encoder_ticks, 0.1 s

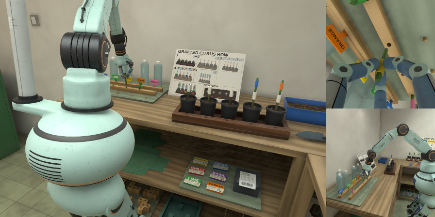R joints -22 43 88 -16 27 -89, 594 223 111, 31 3 -95, -54 83 -15, 8, tips 0 -11 146, 11 6 146, -11 6 146. Torso joints 306. Base. Camera -594 -481 474, 86 33 -39, 36 -93 2
1795,2541,3045,1864,2358,1031,8,0,-11,146,11,6,146,-11,6,146,306,0,0,2048

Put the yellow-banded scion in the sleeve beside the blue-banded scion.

1798,2522,3050,1871,2372,1026,0,0,-3,142,1,1,140,-1,0,140,306,0,0,2048
